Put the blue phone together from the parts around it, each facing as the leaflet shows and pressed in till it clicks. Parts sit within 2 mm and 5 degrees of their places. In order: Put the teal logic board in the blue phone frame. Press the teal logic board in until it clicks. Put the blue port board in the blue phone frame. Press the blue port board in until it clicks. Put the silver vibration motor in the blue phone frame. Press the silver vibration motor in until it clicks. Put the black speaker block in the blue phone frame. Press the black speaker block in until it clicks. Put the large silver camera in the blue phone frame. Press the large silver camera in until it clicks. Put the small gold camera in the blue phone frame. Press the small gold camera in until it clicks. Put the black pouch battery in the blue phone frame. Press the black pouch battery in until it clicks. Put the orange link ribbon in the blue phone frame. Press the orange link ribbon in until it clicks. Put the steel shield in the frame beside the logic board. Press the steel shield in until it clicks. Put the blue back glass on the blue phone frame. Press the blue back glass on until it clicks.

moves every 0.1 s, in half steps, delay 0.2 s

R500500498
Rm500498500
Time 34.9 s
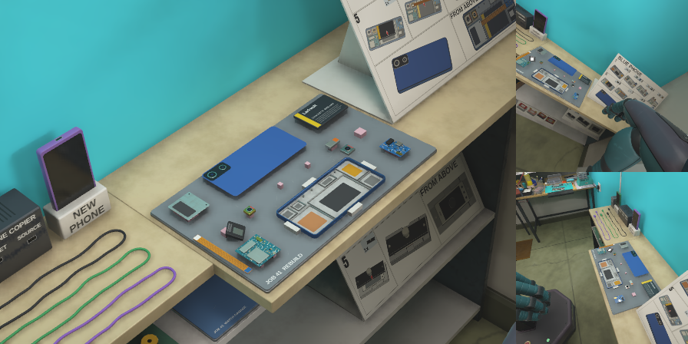C540 R590632467500600500435500576096t515488623i521606624m504606625r487607622l472604602e600522383

Ri498500500m500481499r500489501l500498501
Ri496500500m500456485r500458494l502476507
Ri495500500m502446462r502437467l506446496
Rm502461457r503452448l507440467
Ri498500500m502484471l505464455
Rl501491467
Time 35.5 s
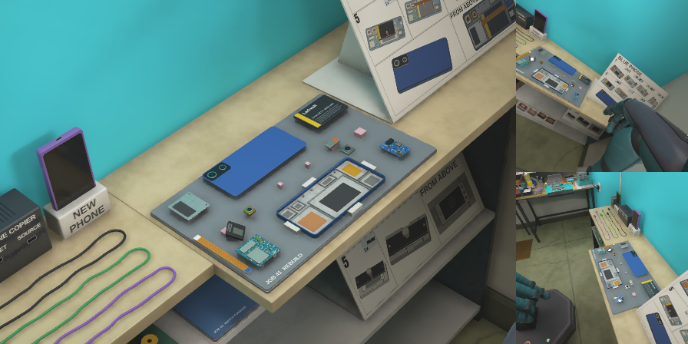C540 R590632467500600500435500576076t515488623i516605624m505551597r489548600l476560604e600522383

Rm500499494l500501486
Rt500501500i500499500m500500495r500500495l500501495
R488504497t500512501i500489501l500501497
R472512495t500515501i500487501
R447522491t500513498i500485494
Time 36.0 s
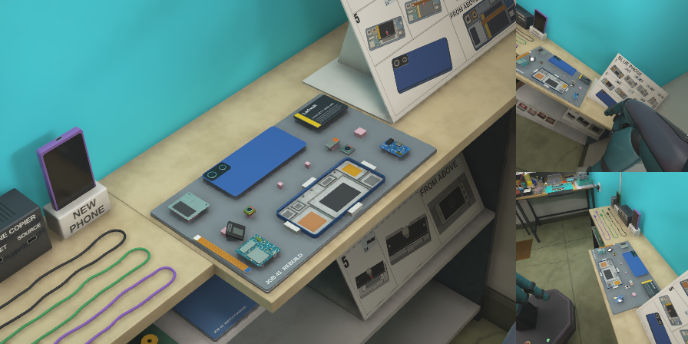C540 R590632467500600500435500576069t515489623i515604624m506543575r490540568l479539561e600522383

R427530488t500511492i500486486
R409538485t501512484i501488484
R397544485t501510486i501490490
R391548484t500509491i500497496
R389550482500502500500t500504497i500497499
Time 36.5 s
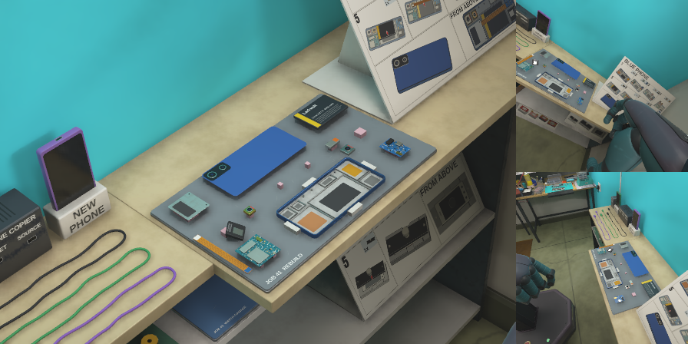C540 R576638465500600500435500576033t516513612i516578610m506543574r490540566l478539560e599523387

R391550482t500503499
R391550482t500502499i500497499
R391552482t500505499i501495499m500500498r500501498l501500498
R391552482t500501500i500498500m500501500r500501500l501500500
R391552484t500499500i500502501m500500501r500500501e525574607
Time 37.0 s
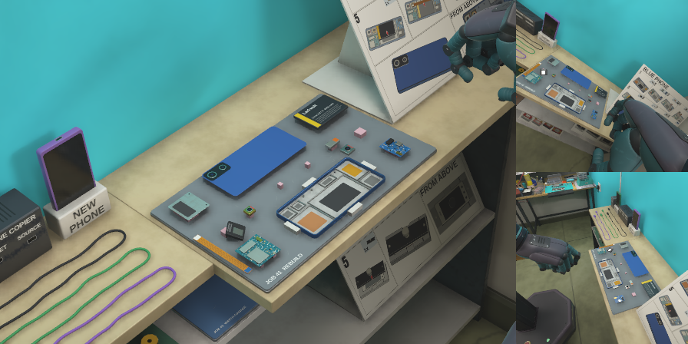C540 R548651461500600500436501577022t516521606i517572607m506543573r490540565l479539559e602529401

R391554484e512584612
R391556484502502502500i500502500e492588613
R393556481e465588608
R393558481e449588601
R395560481e435588591
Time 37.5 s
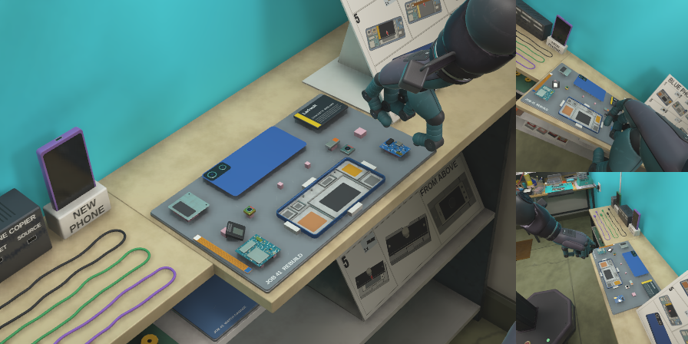C540 R526662457500600500437500577024t516520606i517574608m506543574r490540566l479539560e602547425

R397564483e424590580
R399564483e417588570
R403568483e413590558
R407570483e412590549
R419572484e420588538
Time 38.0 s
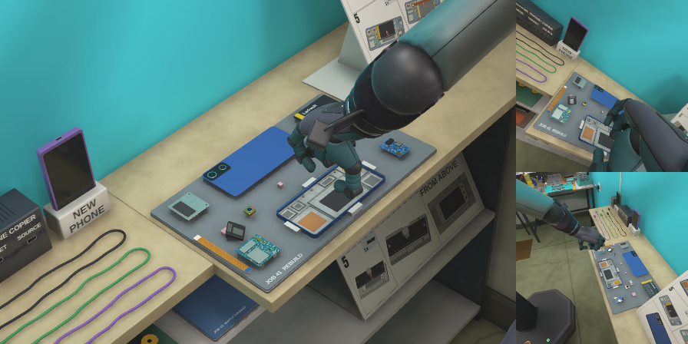C540 R500678453500600500437500577024t516520606i517574608m506543574r490540566l479539560e584566443

R433570487e431580530
R453564490e447572521
R470558494
R484542497
R494522498
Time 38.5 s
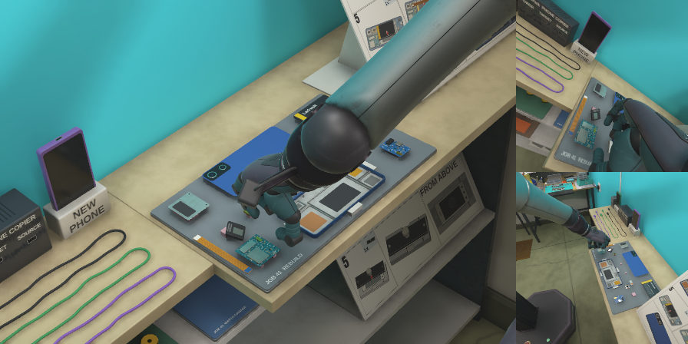C540 R486694451500600500437500577024t516520606i517574608m506543574r490540566l479539560e570583449

hold
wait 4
R502498498
hold
hold
hold
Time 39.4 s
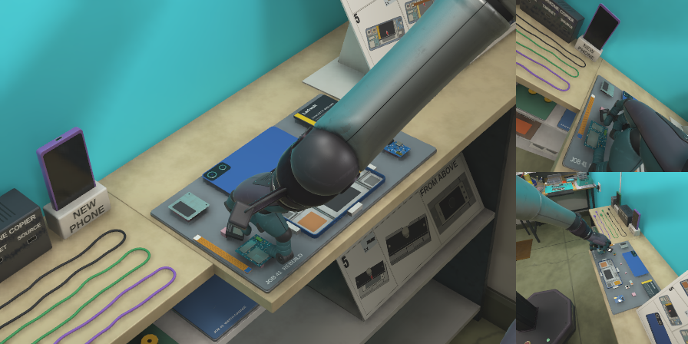C540 R485697451500600501437499577024t516520606i517574608m506543574r490540566l479539560e568586449

R496504500
R492510502500502500500
R492516502
R496516502
R500512500
hold
R502502498
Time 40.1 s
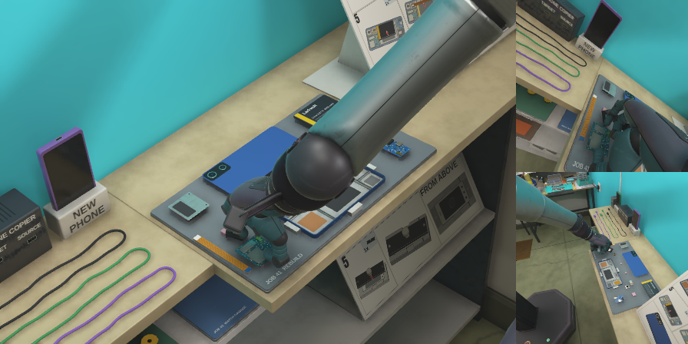C540 R484699451500600500438500578024t516520606i517574608m506543574r490540566l479539560e567589449

hold
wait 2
Rt501505500i500495500
hold
Ri501495500
Rt500502500i500495500
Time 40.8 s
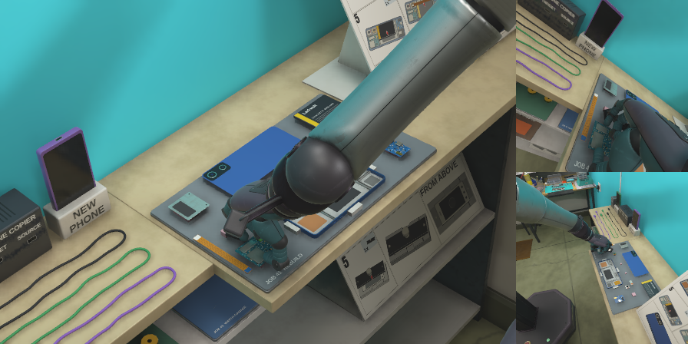C540 R484700451500600500437499578019t517523606i517570608m506543574r490540566l479539560e566589450

Rt500502500i500495500
Rt500502500i500495500
Rt501503500i501495500
Rt501503500i501495500
Rt500504500i500495500
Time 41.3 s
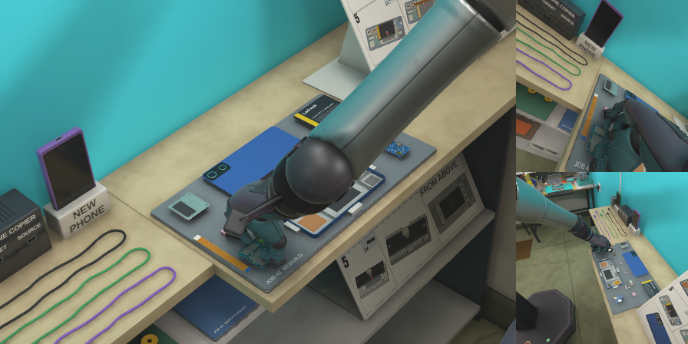C540 R484700451500600500437499578011t517527607i518563608m506543574r490540566l479539560e566589450

Rt500504500i500495500
Rt500504500i501495500
Rt500503500i501495500
Rt500503500i501495500
Rt500503500i500495500
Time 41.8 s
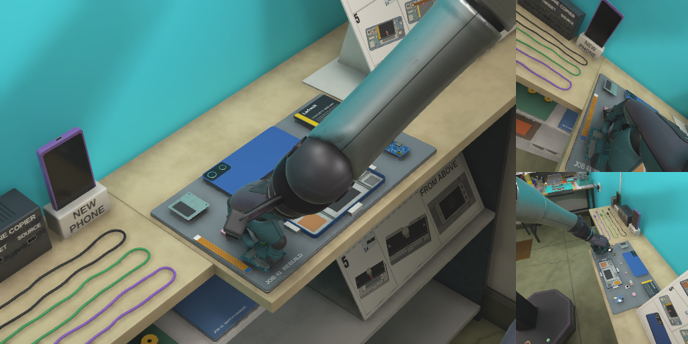C540 R484700451500600500437499578002t518533607i519556608m506543574r490540566l479539560e566589450

Rt500504500
Rt500504500
Rt500504500
Rt500504500
Rt500505499
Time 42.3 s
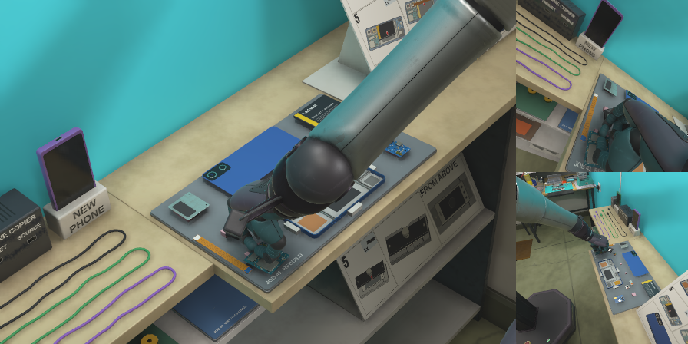C540 R484700451500600500437499578000t518538607i519552608m506543574r490540566l479539560e566589450

R502500500t500502498i500497498m500500499r500500499
Ri501496498m500500497r500500497l500500498
Rm500500497l500500497
Rt501502499m500500497r500500497
Ri500498499m500500497r500500498l500500498
R502496498r500501498l500501498
R502494498
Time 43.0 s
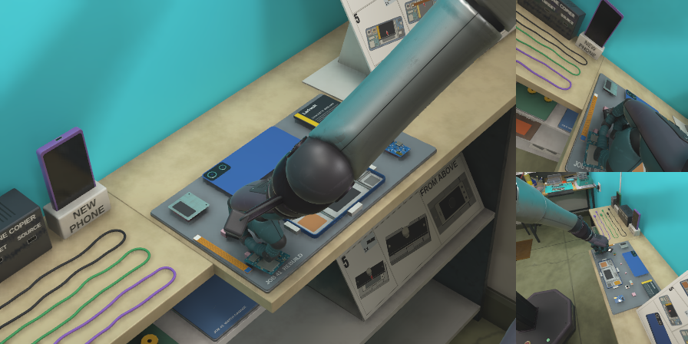C540 R484700451500600500437499578000t518539606i520550608m506543570r490540563l479539557e567589450

R500490498r499501499
R500488500
R500486500
R502486498r500500499
R502488498
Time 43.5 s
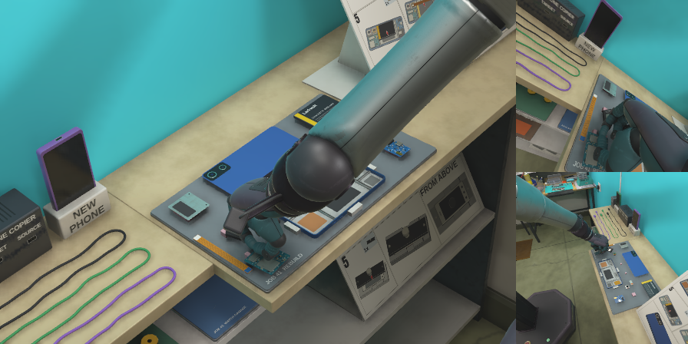C540 R484698451500600501437499578000t518539606i519551608m506543569r490541561l478540555e567587449

hold
Rt500502499
hold
Ri500499499
hold
R504498496500512500500t500501499i500500499r500500501e500510502
R504496492500532500500t500496500i500506500m500500502r500500502l500500502
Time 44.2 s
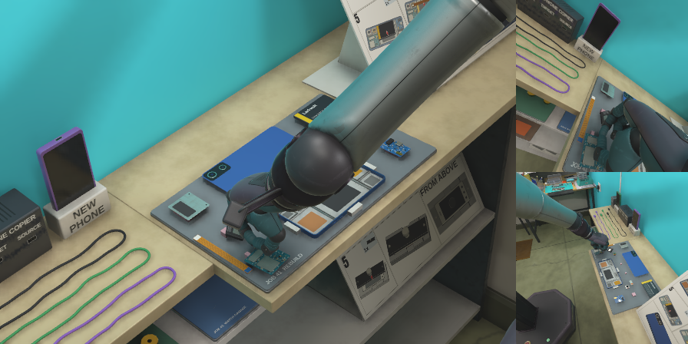C540 R484697451500600500437499578000t518539606i519551608m506543569r490541561l478540555e567586449

R505496488500552500500t500491500i499512500m500499503r500499505l501498503
R505498486500564500500t500490502i498513501m500499504l500499504e456526498
R507500486500570500500t500493501m500500502r500500502e450532497
R507500486500572500500t500498500i499503500m500501502r500500501e448534495
R507498486500572498500e448534493
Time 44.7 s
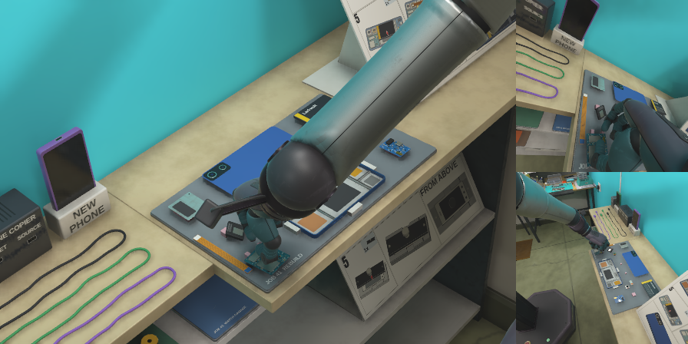C540 R485697449499600500471500596009t517529607i518565608m506542573r490540565l478539559e561591449

R507498486502572498500i500499500l501500500e452534492
R507498484502572498500i500499500e451534490
R507500484500572498500e455538490
R505500486500570500500
R505504486500566500500
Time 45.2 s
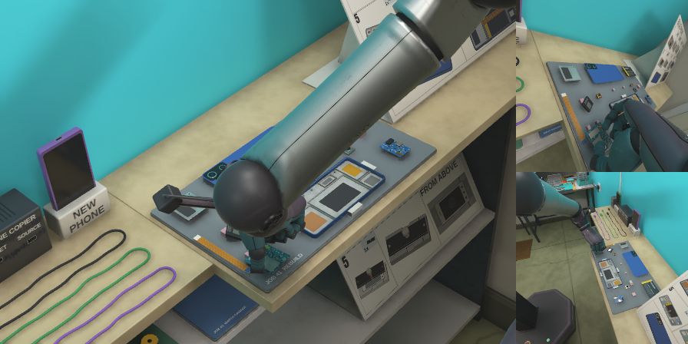C540 R486697446500600501526499597010t518529606i517565608m506543574r490540566l479539559e550598447

R505504488500552498500
R504502492500530498500
hold
hold
hold
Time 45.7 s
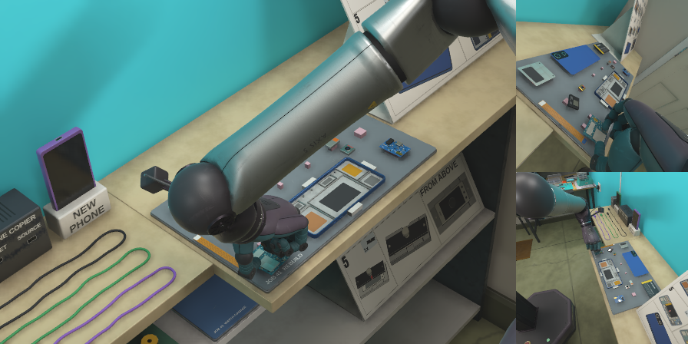C540 R487697444501600501557499582010t518529606i517565608m506543574r490540566l479539559e545603445

R502500504500504500500
R500502508500510502500
R500508508
R500512504
R502512500
R502506500
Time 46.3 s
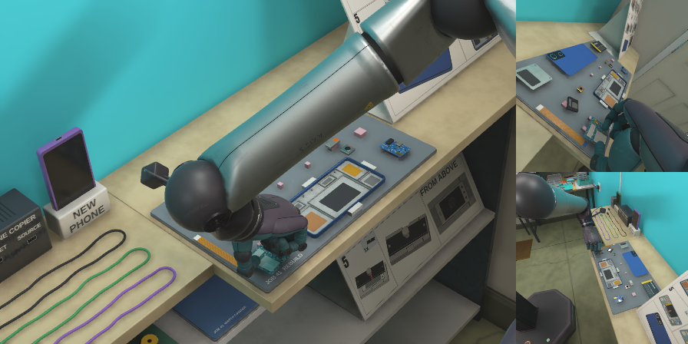C540 R486699445500600501561500579010t518529606i517565608m506543574r490540566l479539559e545605445

R502502500
hold
hold
R502500500
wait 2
R502500500
hold
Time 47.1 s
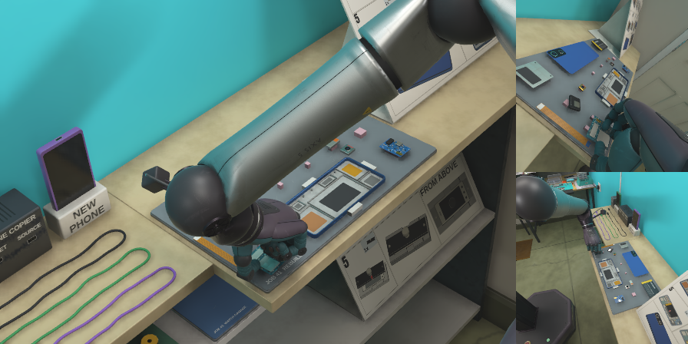C540 R486700445500600501561500579010t518529606i517565608m506543574r490540566l479539559e544605445

hold
R504500500
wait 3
Rt500505500i501495500
R500496500
R500494500i501495500
Rt500500499i500498499
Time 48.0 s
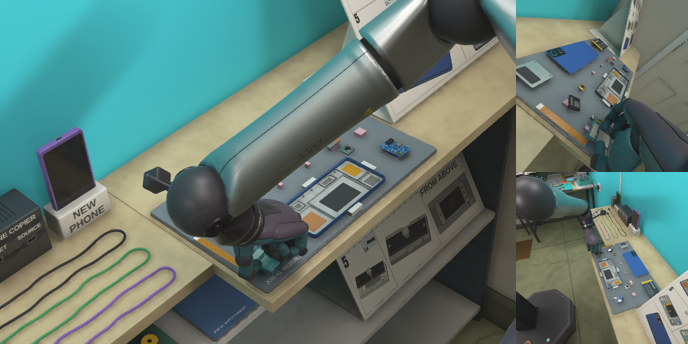C540 R487700445500600501561500579006t517532607i518562609m506543574r490540566l479539559e545605445

R502494498t500501498i500497498m500500498r500501498l500500498
R504492498t500502498i500496498m500500497r500500497
R504488500m500500497r500500497l500500497
R502486500m500500497r500500497
R502488500
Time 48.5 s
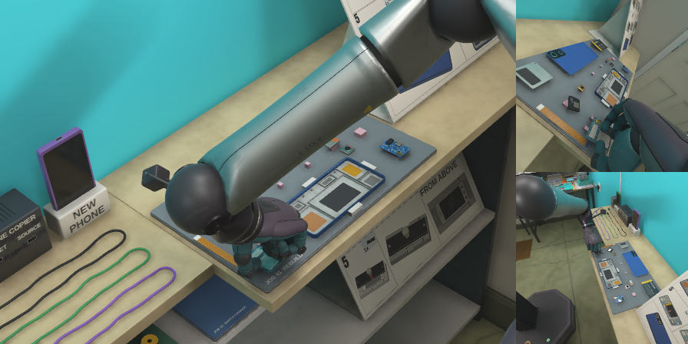C540 R487699445500600501561500579007t517531607i518562609m506543571r490540563l479539557e545604445

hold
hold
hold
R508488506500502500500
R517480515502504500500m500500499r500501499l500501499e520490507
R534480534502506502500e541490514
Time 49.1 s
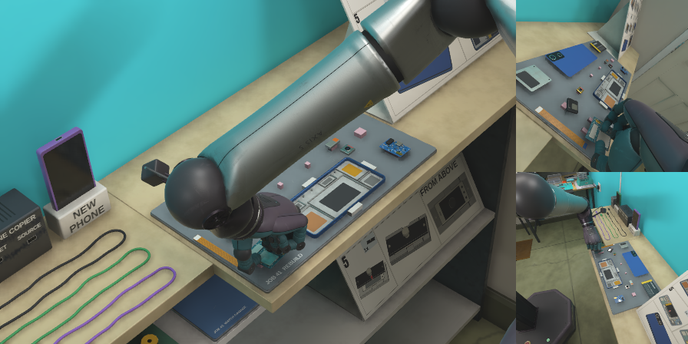C540 R487697446500600501561500579007t517531607i518562609m506543569r490540561l479539556e545603445

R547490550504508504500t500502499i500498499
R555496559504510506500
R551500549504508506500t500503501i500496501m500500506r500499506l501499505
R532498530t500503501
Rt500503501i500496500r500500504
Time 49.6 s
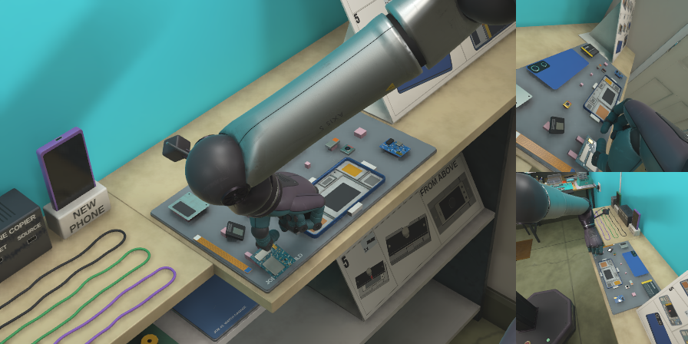C540 R495695455498600503565499576001t517534605i518558607m506543568r490541561l478540555e556601449

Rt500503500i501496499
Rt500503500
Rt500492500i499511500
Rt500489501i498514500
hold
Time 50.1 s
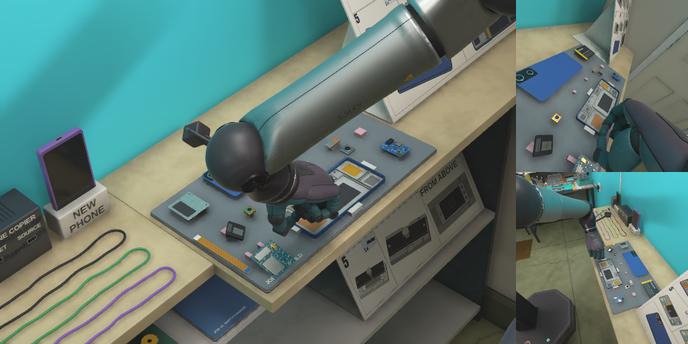C540 R497695457497600504566499575000t518537606i519555608m507543574r490540566l479539560e557600449

Rt500496500
hold
hold
R502494500
R502482498
R502470494
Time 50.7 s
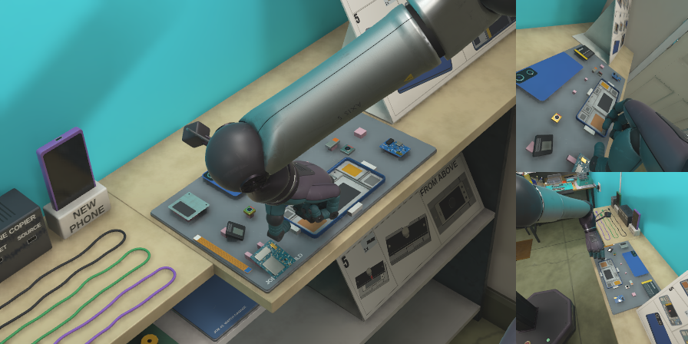C540 R497694458497600504566499575012t518528607i517566608m507543574r490540566l479539560e557600449

R501470480498500498500
R498478468496500496500
R498490462494500494500
R498496468494500494500
R501498480
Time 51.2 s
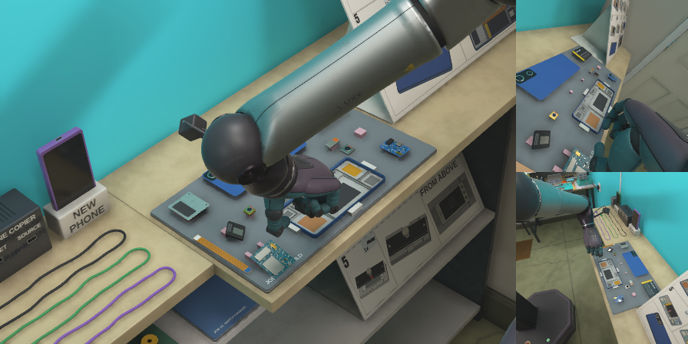C540 R497690453499600502566500575012t518528607i517566608m507543574r490540566l479539560e556597449

R501498490
hold
hold
R498500498502476502500t500502500i500498500
R496500496504450504500t500502499i500498499r500500499l500500499e520482503
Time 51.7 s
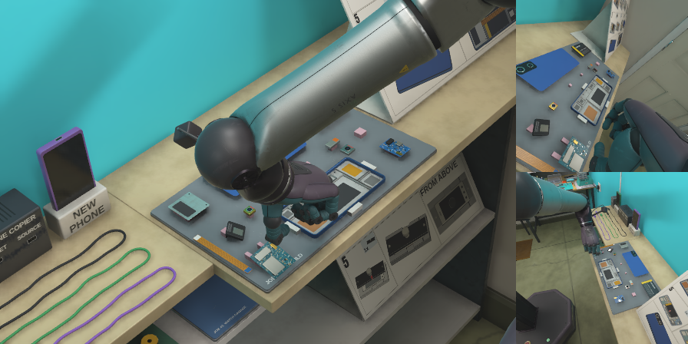C540 R497690450500600500566500575012t518528607i517566608m507543574r490540566l479539560e555597448

R496500496506432506500t500501500i500499500r499500500l500499500
R496498496506426506500t500502499i500498499m500500499r500500499l500500499
R496498496506424506500m500500497r500500497l500500498
R494498496508424504500t500500499i500499500m500500501r501500500l500501500e540470502
R494498494508424504500t500499501i500501501r500500501l500500501
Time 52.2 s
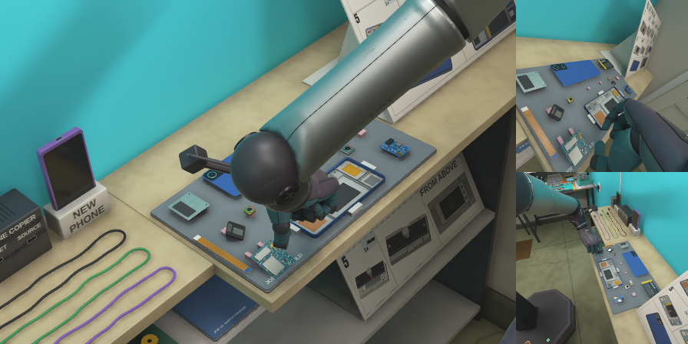C540 R495690450496600503519497598008t518531606i518563607m507543572r490540564l479539558e561591449

R494498494510426503500
R494498496510426503500e548474500
R494498496510426503500
R496500496512426501500
R496500496512426501500e546480496
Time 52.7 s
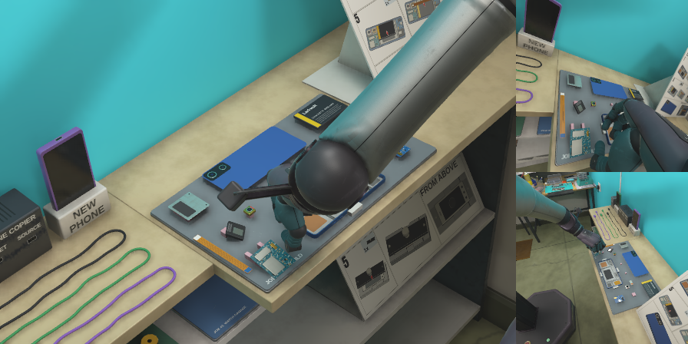C540 R493690449492599507467491594009t518530607i518564608m507543574r490540566l479539559e571585449

R494500496512426501500
R494498496514426499500
R496498496514426499500e546492496
R494498496514426499500
R494498498516426499500
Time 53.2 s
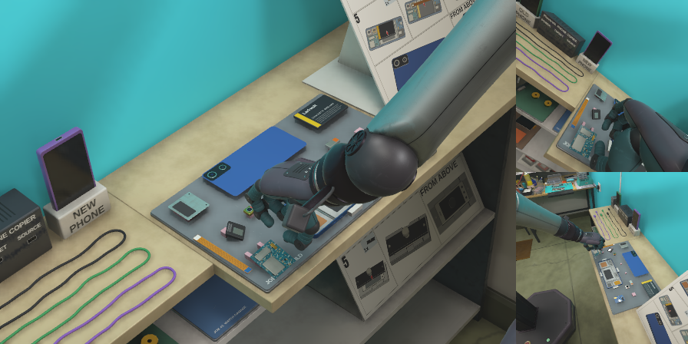C540 R491690449487599511421483559009t518530607i518564608m507543574r490540566l479539559e580580448

R494498498516426497500
R494500498518426497500
R494498498518426497500
R494498498518428495500
R494498498518428495500
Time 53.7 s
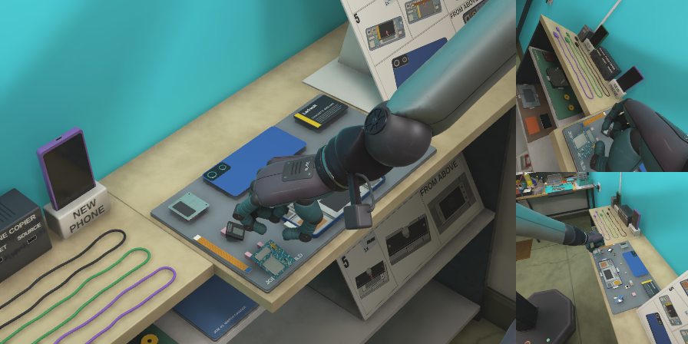C540 R489690448481597515402482497009t518530607i518564608m507543574r490540566l479539559e588582448

R492500498520428495500
R494502498520428493500e502536508
R494504498522428493500
R494508496522432493500
R494522494518444493500
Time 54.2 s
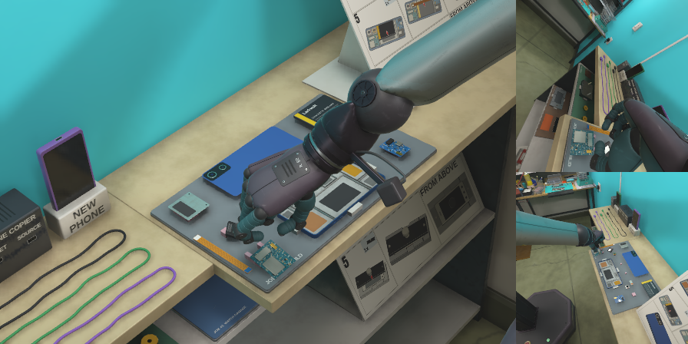C540 R488690448477595519418492443009t518530607i518564608m507543574r490540566l479539559e591589449

R496532496514458495500
R498528496508476496500
hold
R500502498500498500500
hold
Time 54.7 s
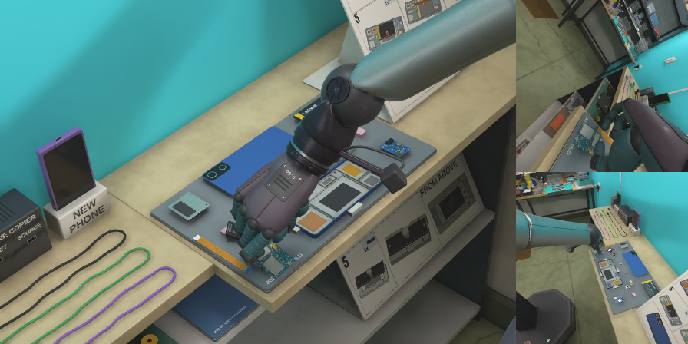C540 R487695448475594521435499424009t518530607i518564608m507543574r490540566l479539559e586595451

hold
R504504496498500498500
R506510492
R507516488496500498500
R505516488496502498500
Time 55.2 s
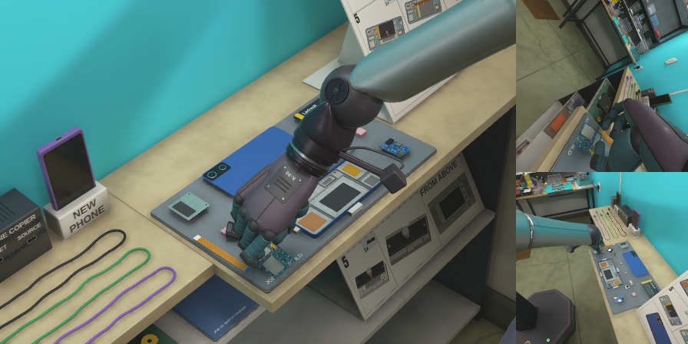C540 R487696447475595520435499424009t518530607i518564608m507543574r490540566l479539559e587596451

R504516492
R500514496
R498510500
R498506500
R500502500
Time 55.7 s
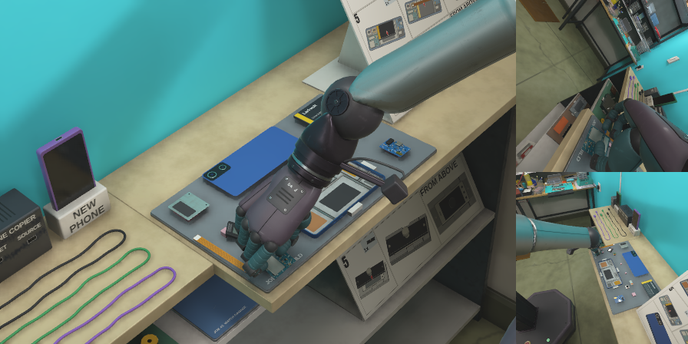C540 R487700446476595518434498425009t518530607i518564608m507543574r490540566l479539559e586598451

hold
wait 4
R500498496
hold
hold
hold
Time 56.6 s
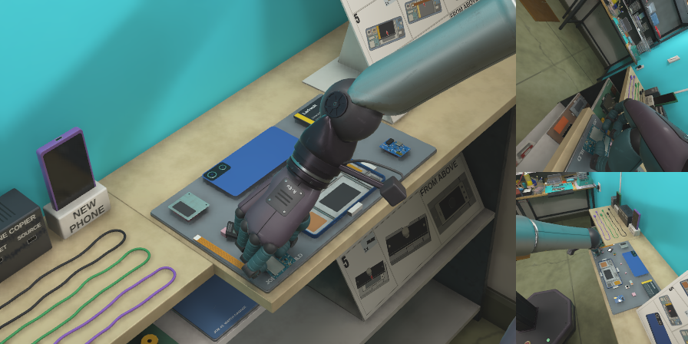C540 R487700446476595518434498425009t518530607i518564608m507543574r490540566l479539559e586598451

Rt500505500i500495500
hold
Ri501495500
Ri501495500
Rt500501500i501495500
Rt500502500i500495500
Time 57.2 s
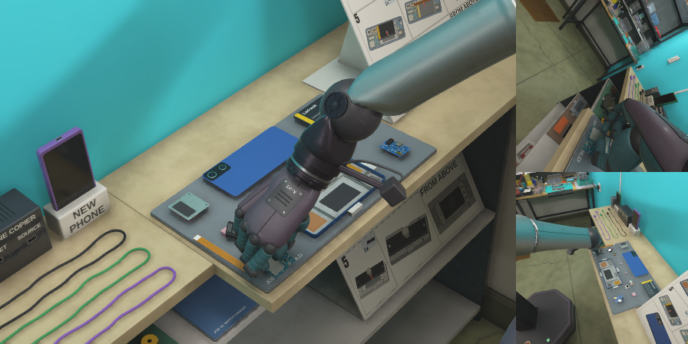C540 R487700446476595518434498425001t518535607i519558608m507543574r490540566l479539559e586598451

Rt500503500i500495500
Rt500503500i500496500
Rt500503500
Rt500504500
Rt500505499
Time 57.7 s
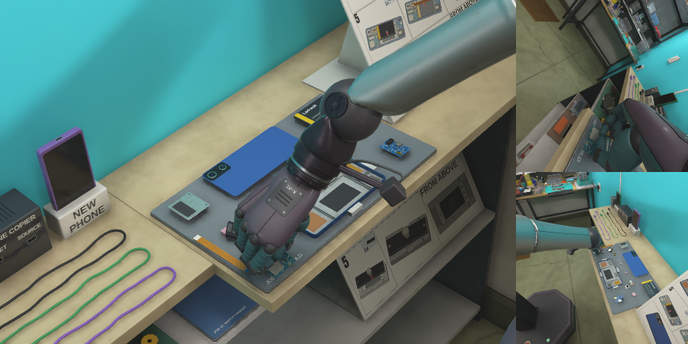C540 R487700446476595518434498425000t518538607i519552608m507543574r490540566l479539559e586598451

R502496498t500501499i500498499
R502492498t500502498i501496498m500500497r500500498l500500498
R502488498r500500497
R502486498m500500497r500500497l501500497
R500484498m500500497r500501498l501501498
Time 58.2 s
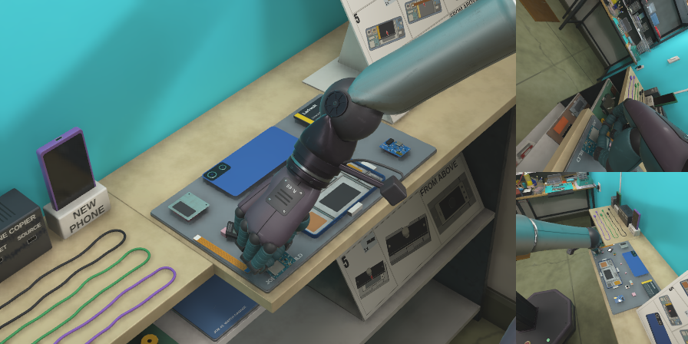C540 R487699446476595518434498425000t517540607i519551608m507543572r490540564l478539558e586597451

R500486498r500501498l500501498
R500490500m500500498
Rl500500499
Rt500502499i500498499
R502498498
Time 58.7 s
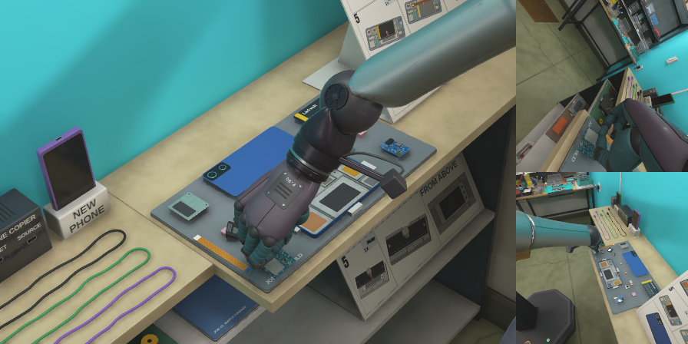C540 R487697446476595518434498425000t517540606i520551608m507543569r490541561l478540555e586596451

hold
R502496498498502500500t500501499i500499499
R500490498496514502500t500496500i500505500m500500501r500500501l500500501
R500482500492530506500t499488501i498515500m500500502r500500502l500500502
R504484500488548509500t499482500i497520500m499501504r499501503l500500503
R506490502485560511500t500485500i498517500m499500505r500500502l500500502
R506498502485568511500t500492500r500500502l500500502
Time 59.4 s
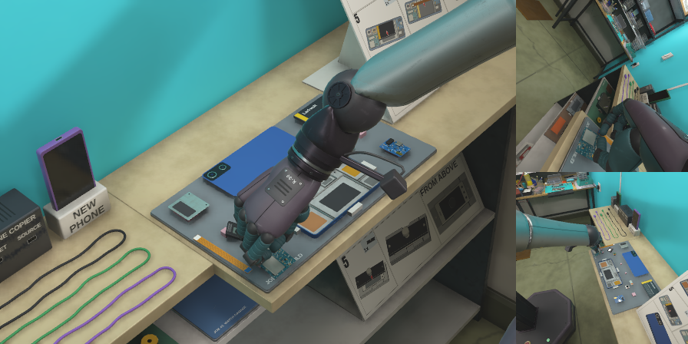C540 R487695446476596518423493436011t517528607i517565608m506543571r490541563l478540557e589594450

R506498502485570513500t500497500
R506498500485570513500r500499502
R508498500485570513500l501499501
R508500502485570511500e496500500
R506500502485570511500
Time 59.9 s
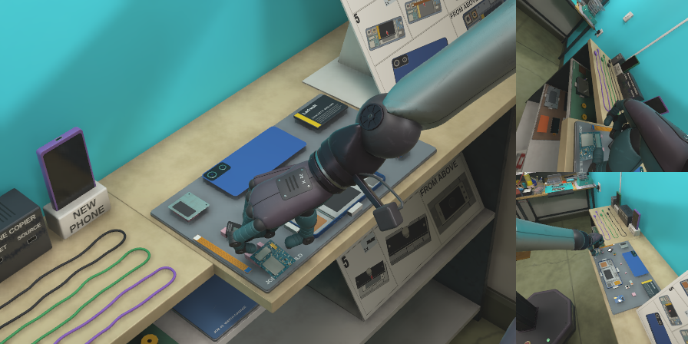C540 R488694446477596518404481480024t517520607i517574608m506543574r490540566l478540559e592591450

R506500502485570511500
R506498500487568511500
R506498500487568511500e492534506
R506498500486564509500
R506500498490544506500
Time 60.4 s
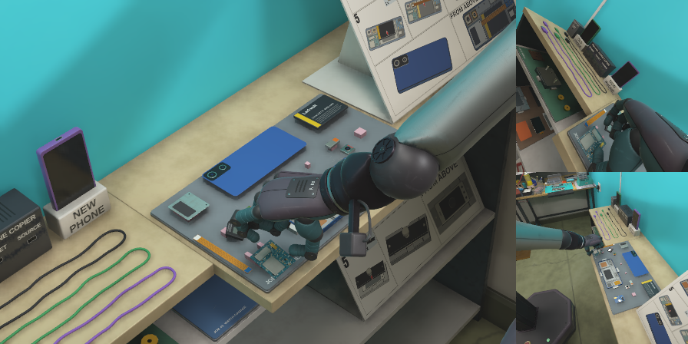C540 R490694447478596517410473535024t517520607i517574608m506543574r490540566l479539560e591595450

hold
hold
R500498500502502500500
hold
hold
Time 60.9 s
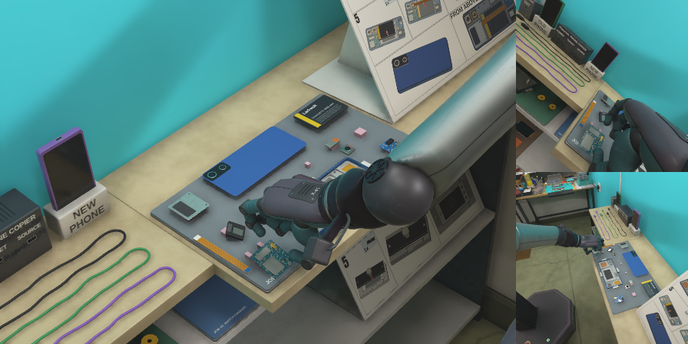C540 R490694447479596517423473558024t517520607i517574608m506543574r490540566l479539560e590599451

hold
R498506498500504498500
R494514496500506496500
R492520494500510496500
R492522494500510496500
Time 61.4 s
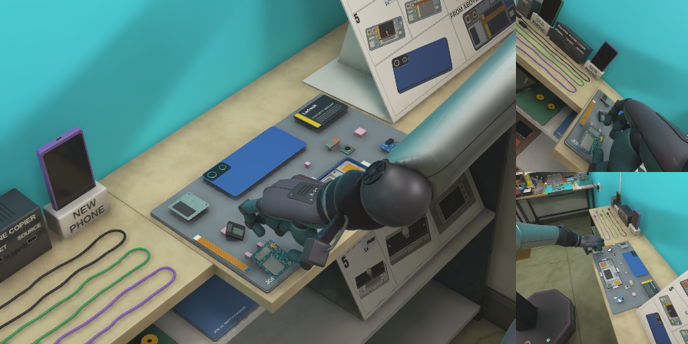C540 R490695447481596518424474559024t517520607i517574608m506543574r490540566l479539560e588599451

R494520496500508498500
R496516498
R500510500e500518500
R500506500
hold
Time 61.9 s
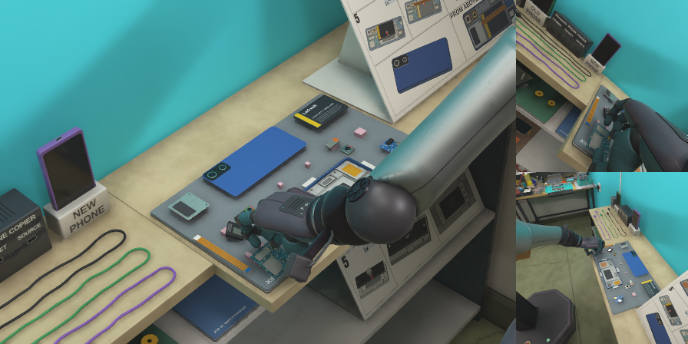C540 R489700447483597519427475563024t517520607i517574608m506543574r490540566l479539560e583603451

hold
hold
Rt500505500i500495500
hold
Ri501495500
Rt501502500i501495500
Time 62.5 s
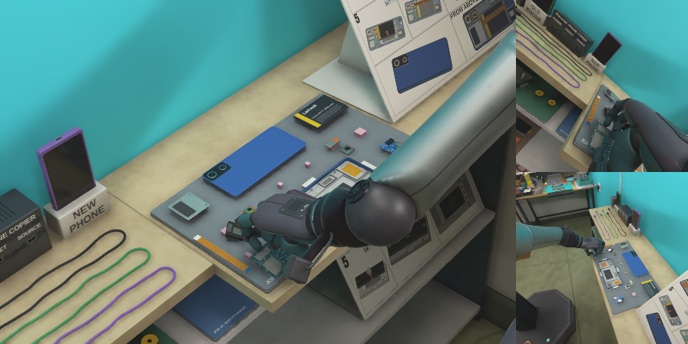C540 R488700447483597519427475563018t517524607i517570608m506543574r490540566l479539560e584604451

Rt501502500i501495500
Ri500495500
Rt500503500i500495500
Rt500503500i500494500
Rt500504500i501494500
